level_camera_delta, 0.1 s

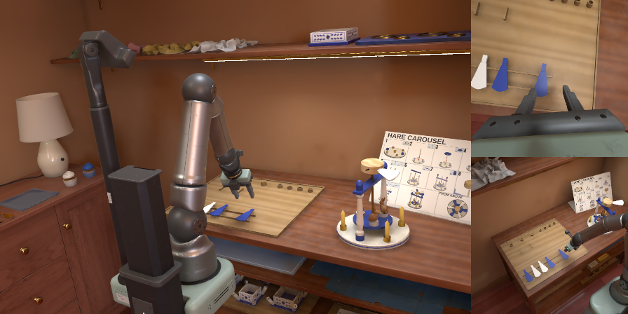R -34 691 1593, 23 90 37, 94 -10 -34, 53. Camera 1594, -3 32 95, 100 10 0

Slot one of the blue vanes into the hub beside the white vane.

R458516523506508501500
